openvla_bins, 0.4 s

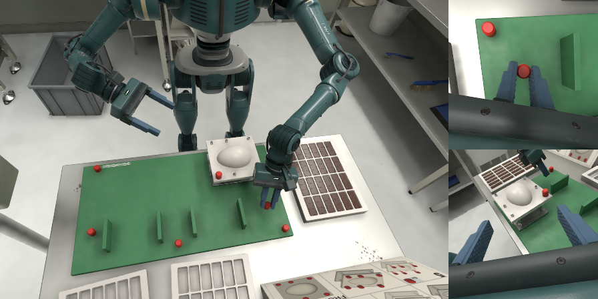R -166 -86 708, 86 46 23, -27 79 -55, 90. L 125 154 747, -11 86 51, -99 -13 0, 18. Base. Camera 759, 6 -55 -83

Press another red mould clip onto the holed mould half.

128 128 128 128 128 128 209 94 72 119 127 140 146 0 128 128 128
